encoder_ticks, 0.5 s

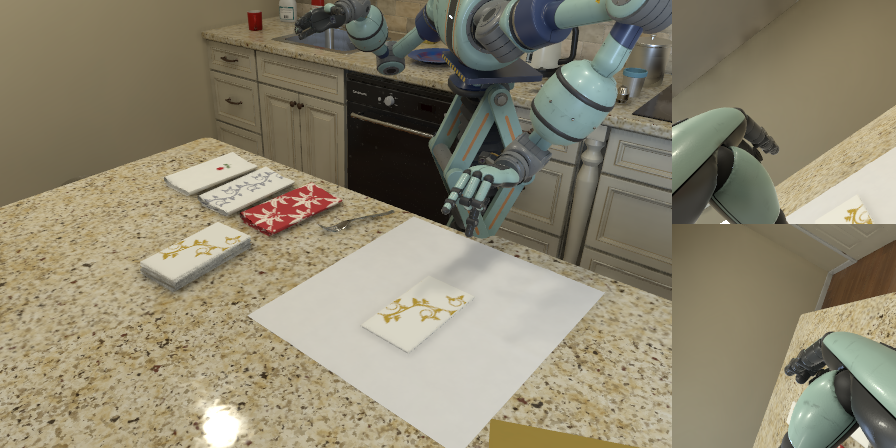R joints 29 43 -19 140 -122 49 -64, 447 -57 363, 2 100 7, 96 0 -27, 96, tips 15 -12 123, 21 106 124, 4 106 125, -13 107 122. L joints 43 123 -114 136 -51 -75 150, 228 612 135, 50 48 -72, -53 -48 -70, 72, tips 15 12 123, 15 -105 124, 6 -44 75, -10 -40 67. Torso joints 501. Camera 486 1499 638, -4 -87 -49, -100 5 -1
2379,2533,1832,3646,665,2602,1325,96,15,-12,123,21,106,124,4,106,125,-13,107,122,2541,3443,746,3595,1472,1190,3755,72,15,12,123,15,-105,124,6,-44,75,-10,-40,67,501

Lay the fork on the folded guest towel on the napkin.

2379,2533,1832,3646,665,2602,1325,96,15,-12,123,21,106,124,4,106,125,-13,107,122,2500,3449,902,3608,1578,1383,3624,49,15,-4,124,15,-88,125,6,-44,75,-10,-41,67,501
